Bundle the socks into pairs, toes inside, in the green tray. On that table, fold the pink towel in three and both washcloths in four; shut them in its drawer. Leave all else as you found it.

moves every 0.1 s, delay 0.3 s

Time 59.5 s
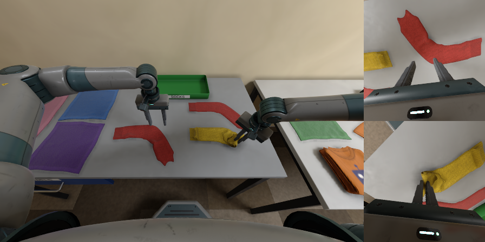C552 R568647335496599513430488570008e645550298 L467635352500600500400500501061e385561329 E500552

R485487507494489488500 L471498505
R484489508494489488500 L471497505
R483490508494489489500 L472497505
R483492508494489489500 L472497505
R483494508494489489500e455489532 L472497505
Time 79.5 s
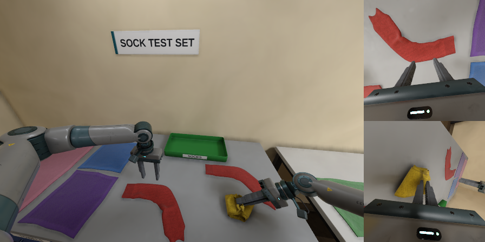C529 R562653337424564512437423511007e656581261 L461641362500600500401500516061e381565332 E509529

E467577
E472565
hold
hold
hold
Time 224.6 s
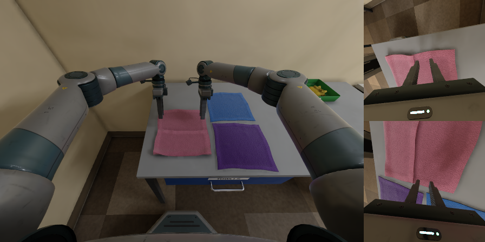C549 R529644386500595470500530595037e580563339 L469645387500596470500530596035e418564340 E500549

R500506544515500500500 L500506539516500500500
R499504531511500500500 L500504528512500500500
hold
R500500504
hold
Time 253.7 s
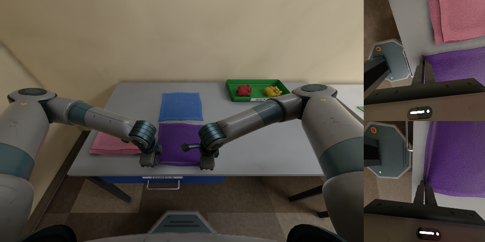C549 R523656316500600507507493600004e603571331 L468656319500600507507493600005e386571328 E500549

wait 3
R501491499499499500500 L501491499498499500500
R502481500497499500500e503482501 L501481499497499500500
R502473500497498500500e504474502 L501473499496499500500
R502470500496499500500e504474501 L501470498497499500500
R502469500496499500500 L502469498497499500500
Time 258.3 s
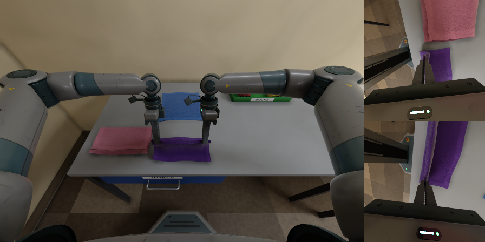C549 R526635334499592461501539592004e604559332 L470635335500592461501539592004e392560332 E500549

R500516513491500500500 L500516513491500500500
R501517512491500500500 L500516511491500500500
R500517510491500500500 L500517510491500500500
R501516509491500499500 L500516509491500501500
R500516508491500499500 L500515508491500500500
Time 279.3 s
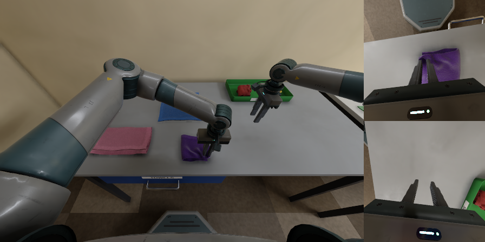C549 R596632369500600500501500600041e643552299 L529651328496600500400496501015e452556342 E500549

L495467502500500498500
L497475502
L497487500
hold
hold
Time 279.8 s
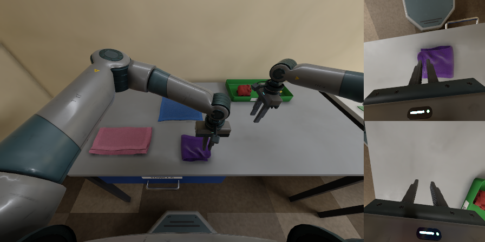C549 R596632369500600500501500600041e643552299 L528639329500600500400500501015e447549342 E500549

L499499499
hold
B503500500
B512501500
B525502500
B536503499
B543504499
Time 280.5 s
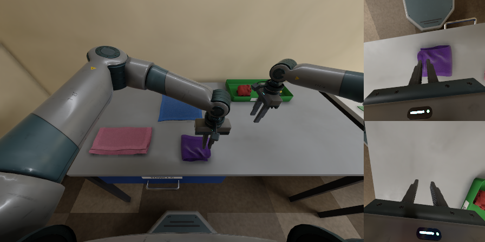C549 R596632369500600500501500600041e643552301 L528638330500600500400500501015e447548344 E500549

B543504499
B539504500
B529503500
B516501500
hold
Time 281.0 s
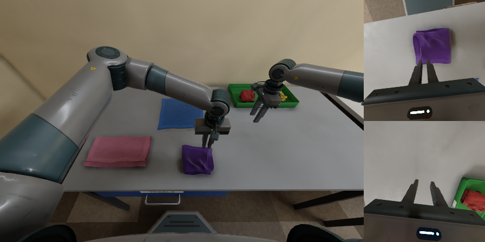C549 R596632369500600499501501600041e643552300 L528639329500600499400500501015e447548343 E500549

hold
hold
hold
hold
hold
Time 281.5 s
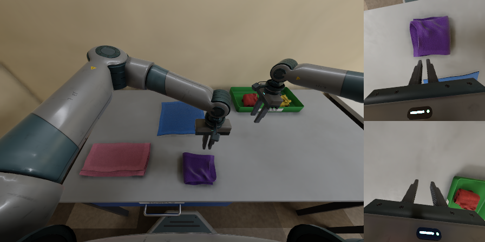C549 R596631369500600500501500600041e643552299 L528638329500600500400500501015e447548343 E500549

hold
hold
hold
hold
hold
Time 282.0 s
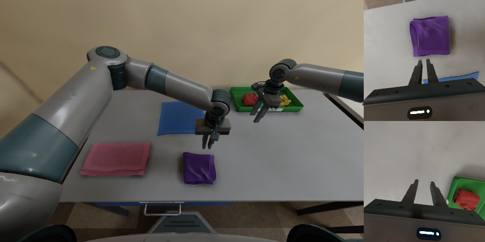C549 R596632369500600500501500600041e643552299 L528638329500600500400500501015e447548342 E500549

R488502498 L490501505500507500500
R477505497 L481503509500515500504
R468507496 L473505514500520500500
R465507497501500500500 L470505515501522500500
R464507497 L471505516501522500500
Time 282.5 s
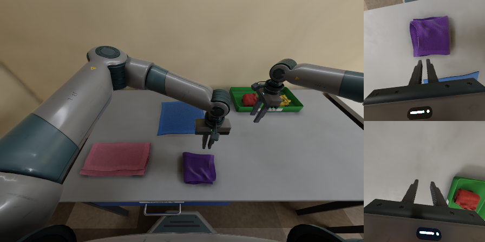C549 R594632369500600500501500600041e642553301 L526639330500600500400500505017e444548343 E500549

R465508496501500500497 L471505515501522500504
R465508495501500500497 L472505515500522501500
R466508496 L471505515500522501500
R465508496 L471505516500522501500e477499498
R465508496 L471505516501522500504
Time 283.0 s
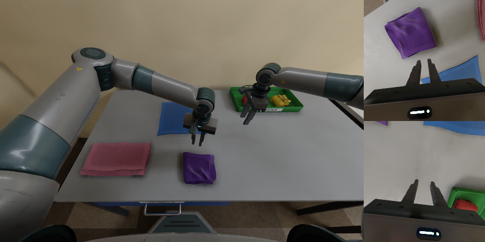C549 R580636368500600501501499600038e637555307 L515641337500600501407500536023e432550343 E500549

R465508496 L471505516501522500500
R466508496e480505518 L471505515501522500500
R466508497e479505518 L471505515501522500500
R465508497e480504517 L472505515501522500504
R465508496501500500500e477505518 L471504516501522501500
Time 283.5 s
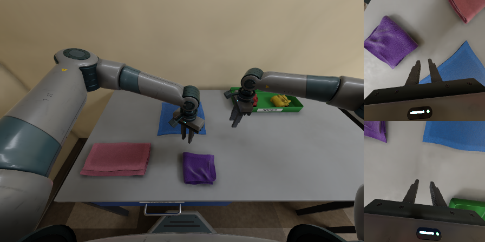C549 R566640366501600501501499600038e630557314 L503644344499600501423499564027e422550341 E500549

R465508496 L471505516500522501500
R465507496 L471504516500522501500
R466508496 L471506515500522500504
R466508497 L471506515501522500500
R466508496501500501500 L471505515501522500500
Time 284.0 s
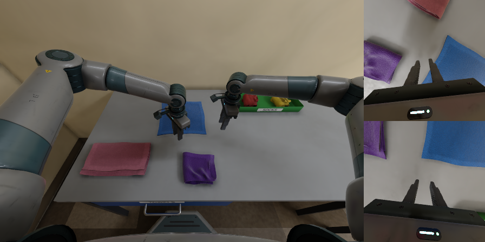C549 R552644365501600502501498600038e621559321 L492646351499600502448498585031e411550339 E500549

R465508496 L472505515501522500500
R466508496 L472505515501522501504
R466508497 L472505515501522501500
R468507497 L473505515500521501500e485499494
R477505497e480504510 L480503510500515500500e488500497
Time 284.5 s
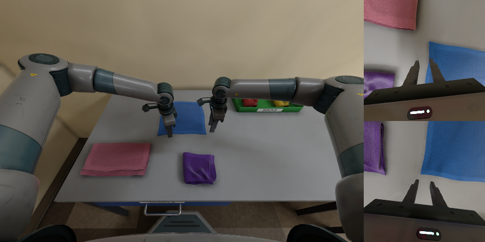C549 R537648364500600502501498600038e611563327 L480649358500600502478498597039e402551336 E500549

R488502498
hold
hold
hold
hold
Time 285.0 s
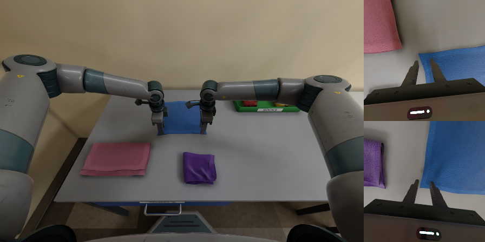C549 R528650364500600503501497600038e605564331 L472650363500600503501497600039e397551334 E500549

hold
hold
L501499500
R501499499
hold
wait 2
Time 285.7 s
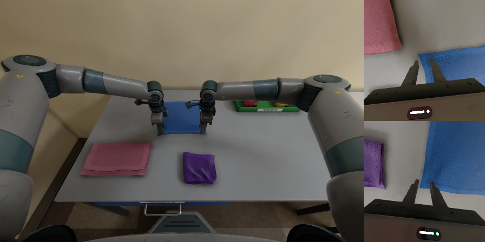C549 R527650364500600503501497600038e604564331 L472650363500600503501497600039e397551334 E500549

R500504499 L500504498
R500509499 L500509498
R500513499 L500512498
R500512499 L500511498
R500509499 L500509498
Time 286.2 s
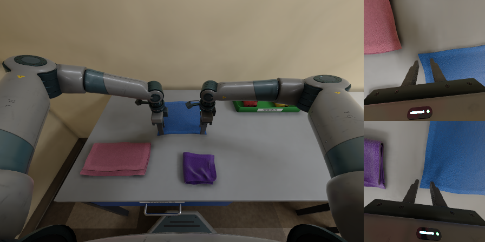C549 R528652364500600502501498600038e604564331 L472652363500600503501497600039e397552335 E500549

R500507499 L500507498
R500505499 L500505499
R500504499 L500504500
hold
hold
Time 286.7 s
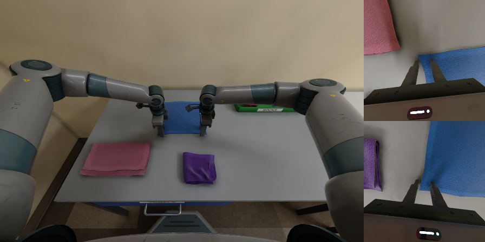C549 R528656364500600503501497600038e604567331 L472656363500600503501497600039e398554335 E500549

L500501499
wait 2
R500501500500500500495 L500501500500500500495
R500501501500500500490 L500501502500500500490
R500501502 L500501502
R500501503500500500494 L500501503500500500493
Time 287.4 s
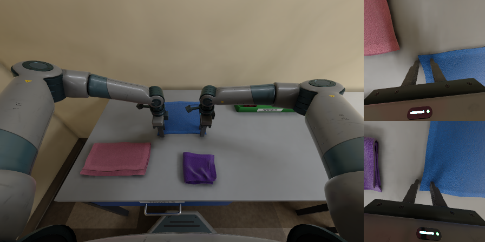C549 R528656364500600503501497600038e604567331 L472656363500600503501497600035e398555335 E500549

R500501503501500500500 L499501503501500500500
R500502503501500500495 L499501503501500500496
R500502503 L499501503501500500500
R500501503501500500495 L499501503501500500495
R500501503 L500501503501500500500
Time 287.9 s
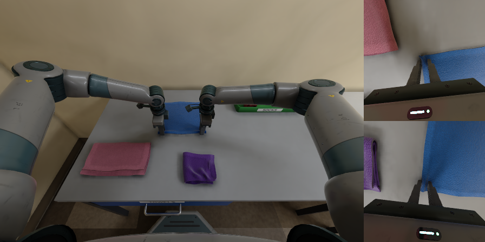C549 R528656365500600504501496600017e604567331 L472656365500600504501496600018e398555335 E500549

R500501503502500500500 L500501502501500500500
L500501502501500500500
hold
hold
R500501499500500500494 L499501499500500500494
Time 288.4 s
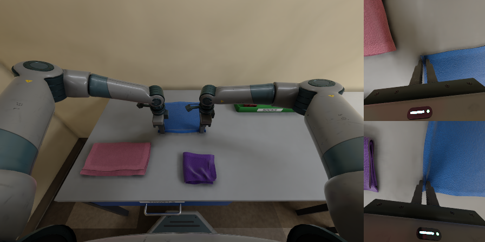C549 R528656367500600506501494600011e604567331 L472656366500600506501494600012e398555335 E500549

R500501499500500500494 L499501499500500500494
hold
hold
hold
R500502499500500500490 L499501499500500500490
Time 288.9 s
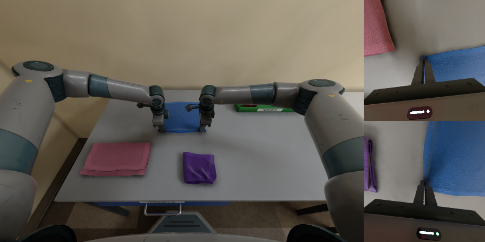C549 R528656367500600506501494600005e604567331 L472656366501600506501494600006e398555335 E500549

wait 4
R500491497499499499500 L499490497499500501500
R500480496498499499500 L499479496498500501500
R500471494497500500500e498491502 L499470495497500500500e499481499
R500467492497500500500e502482501 L500467493
R501468491497500500500e502480501 L500468491497500500500
